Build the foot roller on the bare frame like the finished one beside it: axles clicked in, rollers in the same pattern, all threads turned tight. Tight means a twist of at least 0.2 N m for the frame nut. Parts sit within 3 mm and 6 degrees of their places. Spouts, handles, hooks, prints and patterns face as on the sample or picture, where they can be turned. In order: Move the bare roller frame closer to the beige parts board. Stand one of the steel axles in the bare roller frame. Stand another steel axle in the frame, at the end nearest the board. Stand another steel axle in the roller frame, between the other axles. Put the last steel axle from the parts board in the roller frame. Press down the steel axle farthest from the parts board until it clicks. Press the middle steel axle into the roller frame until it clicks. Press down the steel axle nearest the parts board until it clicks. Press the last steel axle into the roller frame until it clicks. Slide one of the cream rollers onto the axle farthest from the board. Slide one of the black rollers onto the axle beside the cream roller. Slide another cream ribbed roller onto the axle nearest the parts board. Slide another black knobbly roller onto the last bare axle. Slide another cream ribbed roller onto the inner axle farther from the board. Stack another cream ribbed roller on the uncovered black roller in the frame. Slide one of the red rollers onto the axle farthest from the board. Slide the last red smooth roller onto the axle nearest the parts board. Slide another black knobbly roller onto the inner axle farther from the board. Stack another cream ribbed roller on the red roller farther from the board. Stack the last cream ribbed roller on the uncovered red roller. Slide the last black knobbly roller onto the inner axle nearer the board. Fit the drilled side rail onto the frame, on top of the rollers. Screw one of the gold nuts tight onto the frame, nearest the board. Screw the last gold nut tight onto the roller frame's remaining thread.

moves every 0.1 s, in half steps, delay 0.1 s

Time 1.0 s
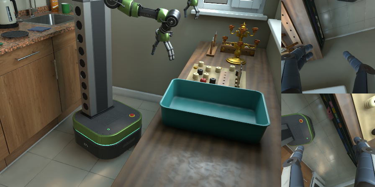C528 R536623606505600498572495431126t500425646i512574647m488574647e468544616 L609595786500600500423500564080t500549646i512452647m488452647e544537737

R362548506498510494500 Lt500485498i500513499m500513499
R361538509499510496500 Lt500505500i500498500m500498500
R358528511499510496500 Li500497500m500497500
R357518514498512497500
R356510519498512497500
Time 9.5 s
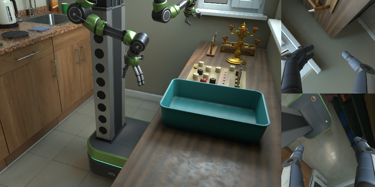C528 R496644565504600498569496428126t500425646i512574647m488574647e428558575 L615598767553564556427568492074t500546646i512455647m488455647e539575679

L546494462484450441500
L553500457478450442500
L558510454470450445500
L563516450465450449500
L568522450459450453500
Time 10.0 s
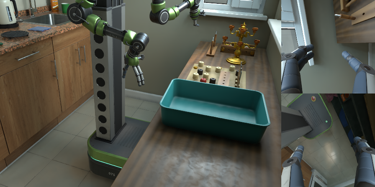C528 R496644565504600498569496428126t500425646i512574647m488574647e428558575 L625597759553548570470588462074t500546646i512455647m488455647e536576674

L571528448455452458500
L568534450451450463500
L563536453449450467500
L555538460447448471500
L547538466446448474500
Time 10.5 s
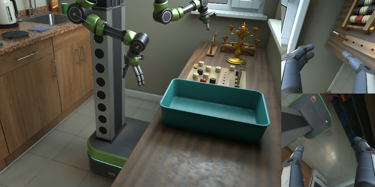C528 R496644565504600498569496428126t500425646i512574647m488574647e428558575 L639603748542557570515572432074t500546646i512455647m488455647e542575675

L540540470445448479500
L534540475444446482500
L530540480445446486500
L525542483444446489500
L520542487442446493500
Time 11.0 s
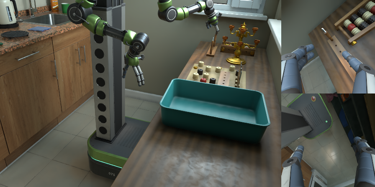C528 R496644565504600498569496428126t500425646i512574647m488574647e428558575 L648613741526579556554537424074t500546646i512455647m488455647e550572680

L517544489442444496500
L512542492442444500500
L507542493443446502500
L504540495446448505500
L499540496450452507500
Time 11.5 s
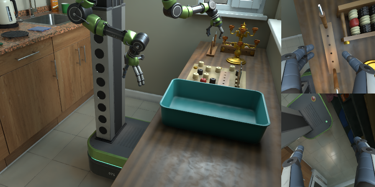C528 R496644565504600498569496428126t500425646i512574647m488574647e428558575 L651623739510596526582507443074t500546646i512455647m488455647e559567687

L499532498462464508500
L496526498474478508500
L497514499487490506500
L496506498
hold
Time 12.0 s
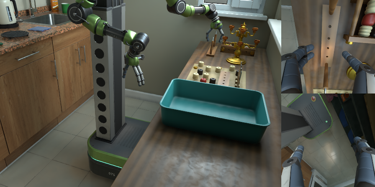C528 R496644565504600498569496428126t500425646i512574647m488574647e428558575 L651630738500600500594500465074t500546646i512455647m488455647e565562694

hold
hold
hold
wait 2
L502508499499498498500
L502520499
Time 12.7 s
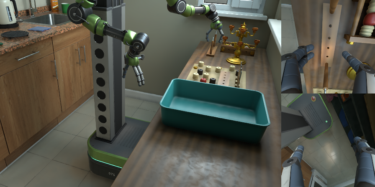C528 R496644565504600498569496428126t500425646i512574647m488574647e428558575 L651630738500600500594500465074t500546646i512455647m488455647e565562694

L502538499
L500554500
L499574498
L499584498
L499572498
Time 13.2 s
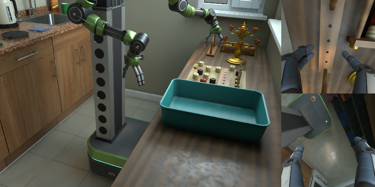C528 R496644565504600498569496428126t500425646i512574647m488574647e428558575 L652641738500600499594500466074t500546646i512455647m488455647e568560696

L499552498
L499526498
hold
L496500498
hold
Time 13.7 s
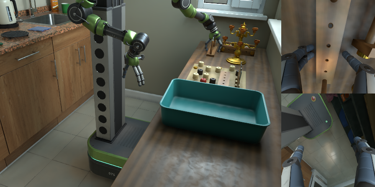C528 R496644565504600498569496428126t500425646i512574647m488574647e428558575 L652650738500600499594500466074t500546646i512455647m488455647e573555699

hold
Lt500496500i500504500m500504500
Lt500495500i500505500m500505500
hold
L499498498t500495500i500505500m500505500
Lt500495500i500505500m500505500
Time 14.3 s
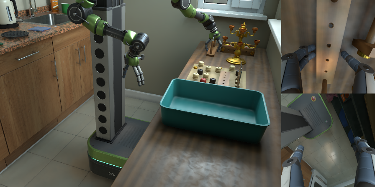C528 R496644565504600498569496428126t500425646i512574647m488574647e428558575 L652650738500600500594500466066t500542646i512459647m488459647e572555699

Lt500495500i500505500m500505500
Lt500495500i500505500m500505500
Lt500495500i500505500m500505500
Lt500494499i500505499m500505499
Lt500480495i500515497m500515497
Lt500467488i500525493m500525493
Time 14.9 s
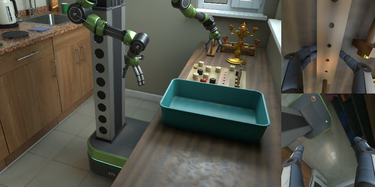C528 R496644565504600498569496428126t500425646i512574647m488574647e428558575 L652650737500600500594500466054t500536646i512465647m488465647e573555699

Lt500463486i500528492m500529492
Lt500464486i500530491m500530491
Lm500531491
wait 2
L497482499
L496466498
L490448485
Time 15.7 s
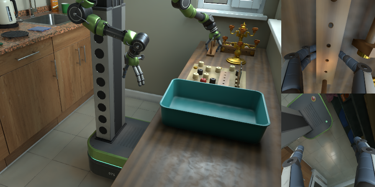C528 R496644565504600498569496428126t500425646i512574647m488574647e428558575 L652650737500600500594500466052t500533645i512465647m488465647e572555699

L478440464
L462452432
L446474406
L438494385
L434502380
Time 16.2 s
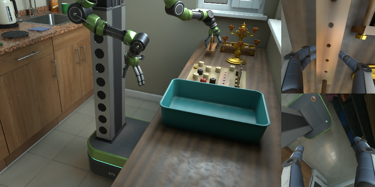C528 R496644565504600498569496428126t500425646i512574647m488574647e428558575 L647641728500600500594500466052t500533645i512465647m488465647e559567688

L434506380
L434508380
L436508384
L438506390
L451504413
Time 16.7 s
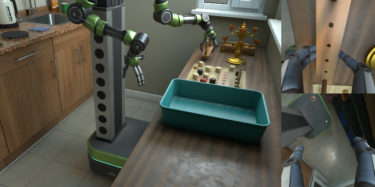C528 R496644565504600498569496428126t500425646i512574647m488574647e428558575 L632643703500600500594500466052t500533645i512465647m488465647e539576671

L465502437
L482500466
L491500487
hold
hold
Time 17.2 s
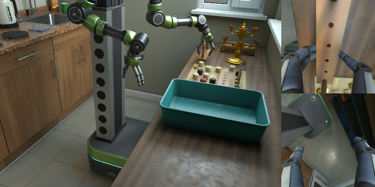C528 R496644565504600498569496428126t500425646i512574647m488574647e428558575 L625643691500600500594500466052t500533645i512465647m488465647e529578666

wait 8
L500498500
hold
hold
hold
L499506498500498500500
L500514500
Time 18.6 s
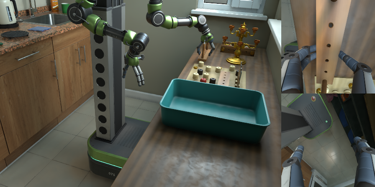C528 R496644565504600498569496428126t500425646i512574647m488574647e428558575 L625644691500600500594500466052t500533645i512465647m488465647e529578666

L500526500
L500530500
L499530498
L499522498
L499512498
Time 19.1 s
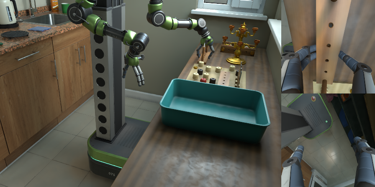C528 R496644565504600498569496428126t500425646i512574647m488574647e428558575 L625650691500600499594500467052t500533645i512465647m488465647e530578666

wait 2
Lt500473492i500524494m500524494
L498498501t500491498i500508499m500508499
L500496500t500501500i500499500m500499500
L500492500500500500500t500502500i500498500m500498500
L500484500t500502500i500497500m500497500
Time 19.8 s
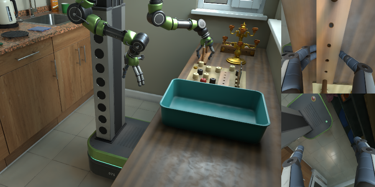C528 R496644565504600498569496428126t500425646i512574647m488574647e428558575 L625651691500600500594500467055t500536645i512464647m488464647e530578666

L498474501t500503500i500496500m500496500
L497468499t500507500i500494500m500494500
L497468499t500506501i500496500m500496500
L499478498
hold
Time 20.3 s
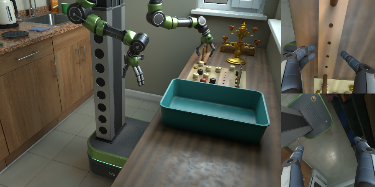C528 R496644565504600498569496428126t500425646i512574647m488574647e428558575 L625645691500600500594500467068t500543645i512458647m488458647e529578666

hold
hold
L500490500502506496500t500496500i500504500m500504500
L501480497507516488500t500488500i500512500m500512500
L501464490510532476500t500488500i500512500m500512500
L503454479517546467500t500488500i500512500m500512500
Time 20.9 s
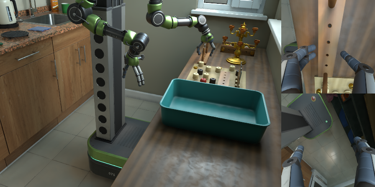C528 R496644565504600498569496428126t500425646i512574647m488574647e428558575 L626643691502600501593498464061t500539646i512462647m488462647e528578665

L507444464521556459500t500496499i500503499m500503499
L513442451522560457500t500485496i500512497m500512497
L516444434520562455500t500497500i500502500m500503500
L520446422520564455500t500487497i500510498m500510498
L522450408519564453500t500502501i500500501m500500501
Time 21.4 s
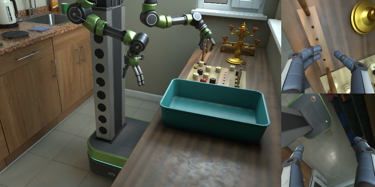C528 R496644565504600498569496428126t500425646i512574647m488574647e428558575 L628632683532595508569482430029t500523644i512476645m488476645e518578661

L527452397516564453500t500493498i500506499m500506499
L530456386515562454500t500505502i500498501m500498501
L532460380512562453500i500498501m500498501
L532464375510558454500
L532468372507556457500
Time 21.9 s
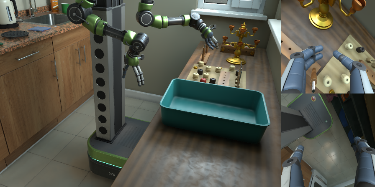C528 R496644565504600498569496428126t500425646i512574647m488574647e428558575 L634622660563578496523477405027t500522645i512478646m488478646e511577661

L534470371505552461500
L536474370503550462500
L537476372500548464500
L537478372499546462500
L536478370496544462500
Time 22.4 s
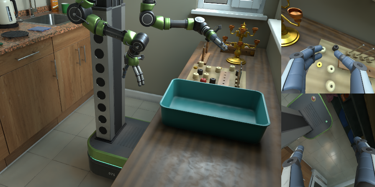C528 R496644565504600498569496428126t500425646i512574647m488574647e428558575 L641615632577557472479481404031t500524645i512477646m488477646e516578663

L536482370495542457500
L536484370492540452500
L535492373489538447500
L530504383485532442500
L523516405483524442500
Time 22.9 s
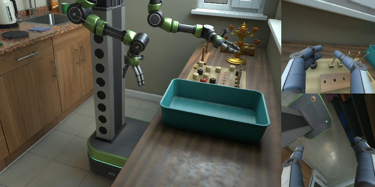C528 R496644565504600498569496428126t500425646i512574647m488574647e428558575 L649611604579529446446489416031t500524645i512477646m488477646e531578662

L513522441486514454500
L505522472490506471500
L499516491
L497508499499500496500
hold
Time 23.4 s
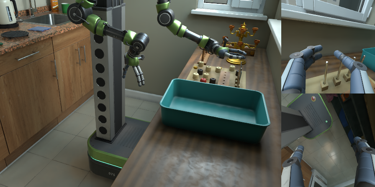C528 R496644565504600498569496428126t500425646i512574647m488574647e428558575 L652614590577500436436499423031t500524645i512477646m488477646e546575658

hold
hold
hold
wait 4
L501516497t500496500i500504500m500504500
L501536497t500495500
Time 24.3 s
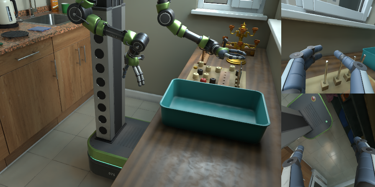C528 R496644565504600498569496428126t500425646i512574647m488574647e428558575 L652615591577500436436500423031t500524645i512477646m488477646e546575658

L501552497i500505500m500505500
L502556499t500495500i500505500m500505500
L500548500t500495500i500505500m500505500
L500534500t500495500i500505500m500505500
L498520501t500495500i500505500m500505500
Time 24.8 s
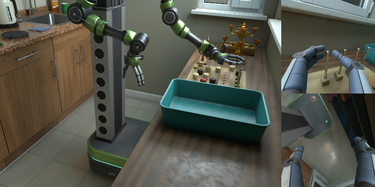C528 R496644565504600498569496428126t500425646i512574647m488574647e428558575 L652624590577500436436500423017t500517645i512483646m488483646e554572656

Lt500495500i500505500m500505500
Lt500495500i500505500m500505500
Lt500495500i500505500m500505500
Lt500501500i500505500m500502500
L498496501t500497499i500502499m500502499
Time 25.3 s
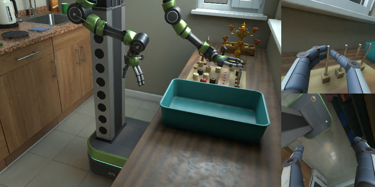C528 R496644565504600498569496428126t500425646i512574647m488574647e428558575 L652627590577500436436500423005t500511646i512489647m488489647e557571655

L498484501t500493496i500504497m500505497
L498470501500498500500t500488494i500506496m500507496
L498448501499496498500t500489495i500507497m500507497
L496432505499490498500
L490418528499480498500t500492497m500508497
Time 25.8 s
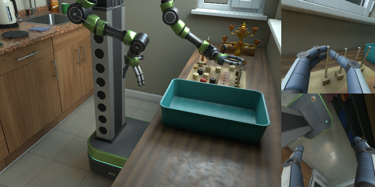C528 R496644565504600498569496428126t500425646i512574647m488574647e428558575 L652623590577500437437500423002t500509644i512490646m488490646e552573656

L482414556500472500500i500508497
L474426587500468500500
L471442608499468498500
L470464621499472498500
L471480625499474498500
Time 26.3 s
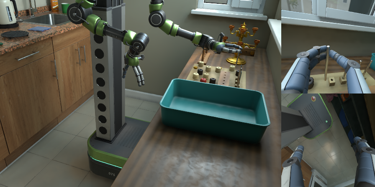C528 R496644565504600498569496428126t500425646i512574647m488574647e428558575 L650608603588501452452500412002t500509644i512490646m488490646e530578662

L472490627499478498500
L472496627499480498500
L470502628501482497500
L470506628502484499500
L470510628500484500500
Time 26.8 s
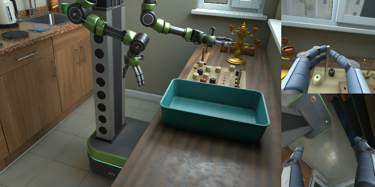C528 R496644565504600498569496428126t500425646i512574647m488574647e428558575 L644605631594500466466500406002t500509644i512490646m488490646e516578663

L472512627500486500500
L472514627500486500500
L472516627500486500500
L472518627500486500500
L473518629500484500500
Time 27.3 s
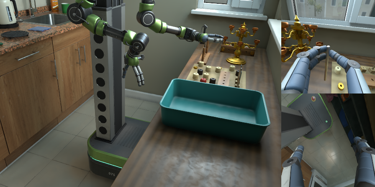C528 R496644565504600498569496428126t500425646i512574647m488574647e428558575 L638608658597500476476500403002t500509644i512490646m488490646e513577660

L475518628500484500500
L474520626500482500500
L474524626500480500500
L473528624500478500500
L474534616500474500500
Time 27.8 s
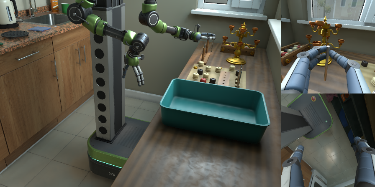C528 R496644565504600498569496428126t500425646i512574647m488574647e428558575 L633612686599500488488500401002t500509644i512490646m488490646e519578660

L477538602500472500500
L485536570500472500500
L491526540500478500500
L496516512
hold
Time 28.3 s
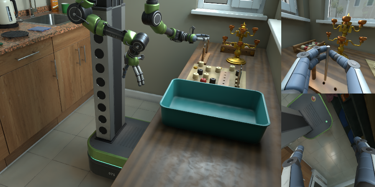C528 R496644565504600498569496428126t500425646i512574647m488574647e428558575 L629619706600500506506500400002t500509644i512490646m488490646e523578663

hold
L500498500
hold
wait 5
L502502499t500493497i500509496
L503506498
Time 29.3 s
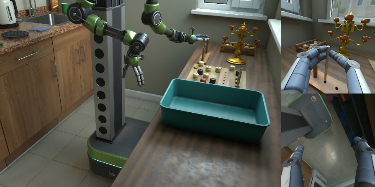C528 R496644565504600498569496428126t500425646i512574647m488574647e428558575 L629620706600500508508500400002t500509644i512490646m488490646e522578663

L505510497
L505512497
L505512497
L503512498503500501500
L502512499
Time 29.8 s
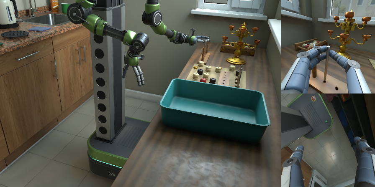C528 R496644565504600498569496428126t500425646i512574647m488574647e428558575 L630622706600500508508500400002t500509644i512491646m488490646e523578664

L502512499
L500512500
L500510500
L500512500
L500512500
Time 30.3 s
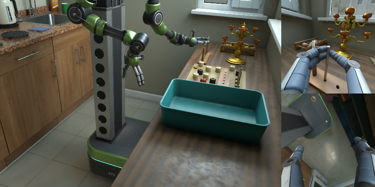C528 R496644565504600498569496428126t500425646i512574647m488574647e428558575 L630625706600500508508501400002t500509644i512491646m488490646e525578665

L499512498
L499510498
L499506498
L500504500
hold
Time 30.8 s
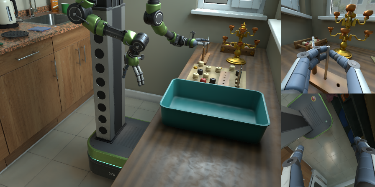C528 R496644565504600498569496428126t500425646i512574647m488574647e428558575 L630628706600500508508501400002t500509644i512491646m488491646e526578667

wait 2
L500498500t500496499i500505498m500505498
L500494500t500499500i500501500m500501500
L499482498t500501500i500499500m500499500
L499464498t500502500i500497500m500497500
L499434496500502500500t500504500i500496500m500496500
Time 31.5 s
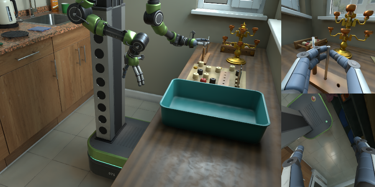C528 R496644565504600498569496428126t500425646i512574647m488574647e428558575 L631627706600500508508501400004t500511645i512490646m488490646e525578666

L501410487500506500500t500508500i500493500m500492500
L505412458499512498500t500511500i500489500m500489500
L511434423499518498500t500510500
L515464389499522498500
L518482372500522500500m500497500
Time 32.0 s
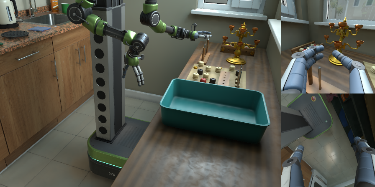C528 R496644565504600498569496428126t500425646i512574647m488574647e428558575 L631612700600500503503500400025t500521645i512480646m488479646e519578660

L518492362500522500500
L520494361500522500500
L520494361499524498500
L520496361499524498500
L520496361500524500500
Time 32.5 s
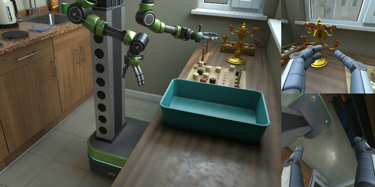C528 R496644565504600498569496428126t500425646i512574647m488574647e428558575 L635609671599501487487500401031t500524645i512477646m488477646e512577657

L520496361502524499500
L522496360502524499500
L522496360500524500500
L522496360500522500500
L522496360500522500500
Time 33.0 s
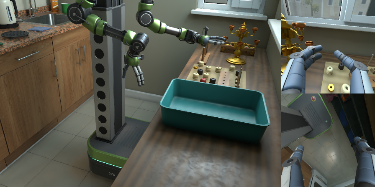C528 R496644565504600498569496428126t500425646i512574647m488574647e428558575 L639608641596500470470501404031t500524645i512477646m488477646e511577661

L522496360500524500500
L522494360500524500500
L522496360500524500500
L522496360500524500500
L522496360500524500500
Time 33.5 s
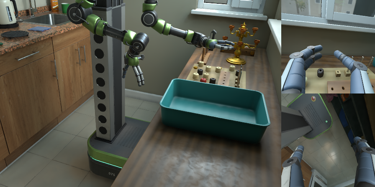C528 R496644565504600498569496428126t500425646i512574647m488574647e428558575 L643607611590500455455500410031t500524645i512477646m488477646e521578663

L521498363500524500500
L519510374500524500500
L515526393500522500500
L511540430500518500500
L505542465500512500500
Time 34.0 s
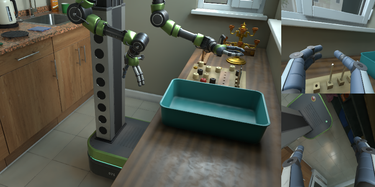C528 R496644565504600498569496428126t500425646i512574647m488574647e428558575 L647609582581500441441500419031t500524645i512477646m488477646e537577658

L501530490
hold
hold
hold
hold
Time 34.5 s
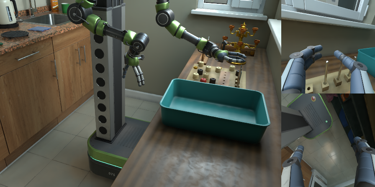C528 R496644565504600498569496428126t500425646i512574647m488574647e428558575 L647615578578500437437500422031t500524645i512477646m488477646e544575655

hold
hold
L500518500501502502500t500496500i500504500m500504500
L502536499
L502554499i500504500m500504500
L500558500t500496500i500504500m500504500
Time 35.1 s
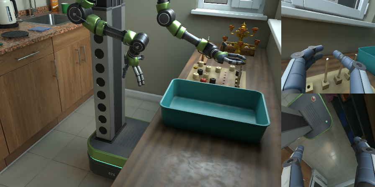C528 R496644565504600498569496428126t500425646i512574647m488574647e428558575 L647618577577500436436500423025t500521645i512480646m488480646e545575654

L500548500i500504500m500504500
L498534501t500496500i500504500m500504500
L497518499t500496500i500504500m500504500
Li500504500m500504500
L497502499t500496500i500504500m500504500
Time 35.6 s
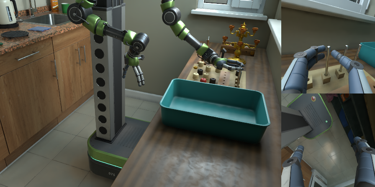C528 R496644565504600498569496428126t500425646i512574647m488574647e428558575 L648627577577501436436500423014t500516645i512485646m488485646e553572651

Lt500496500i500504500m500504500
Li500504500m500504500
Lt500496500i500504500m500504500
Lt500501500i500504500m500505500
Lt500499500i500501500m500501500
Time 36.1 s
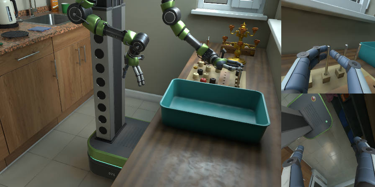C528 R496644565504600498569496428126t500425646i512574647m488574647e428558575 L648627577577501436436500423006t500512645i512490647m488490647e554572651

Lt500496498i500503498m500503498
Lt500490496i500505497m500505497
Lt500489495i500507497m500507497
hold
hold
